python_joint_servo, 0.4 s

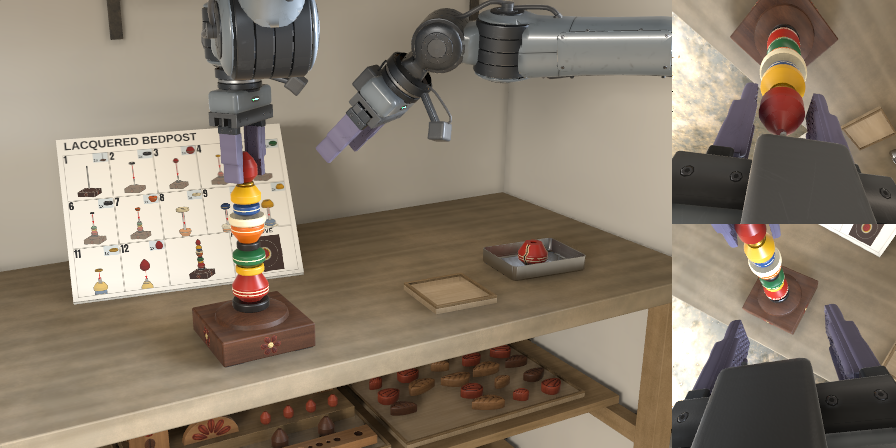R joints -3 14 -37 106 -8 -49 14, 440 11 321, 57 42 -71, 59 -81 -1, 72. L joints 22 -5 -11 69 -13 -91 61, 544 121 274, 0 0 -100, 59 -81 0, 47. Torso joints 744. Base. Camera -583 509 566, 86 -41 -30, -43 -90 -2
right.servo_j([-0.056, 0.247, -0.650, 1.850, -0.140, -0.863, 0.252])
right.gripper.move(0.072)
left.servo_j([0.387, -0.086, -0.185, 1.197, -0.224, -1.596, 1.062])
left.gripper.move(0.047)
torso.move(0.744)
base.move(0.000, 0.000, 0.000)

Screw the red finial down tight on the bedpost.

left.servo_j([0.384, -0.103, -0.260, 1.196, 0.231, -1.595, 1.572])
